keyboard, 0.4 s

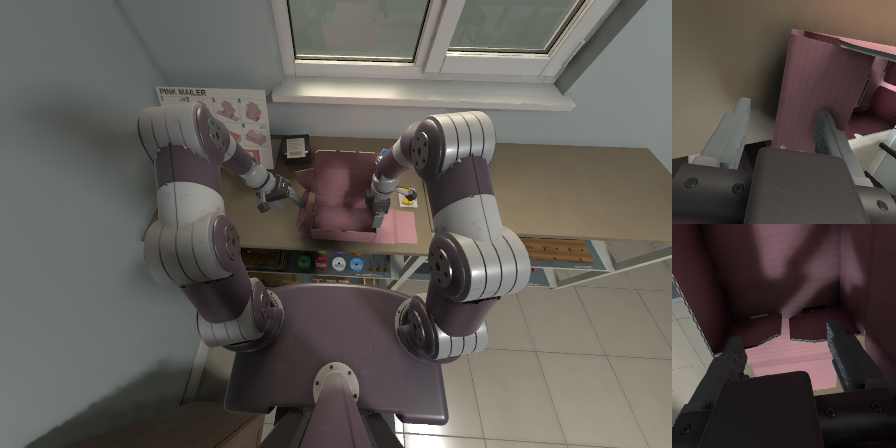R 140 665 418, 0 100 -1, 5 1 100, 82. L -151 645 439, 45 89 2, 89 -45 -8, 64. Base. Camera 749, 0 87 49, 100 0 0

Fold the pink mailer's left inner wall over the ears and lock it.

L> d52 f8 s4 l1
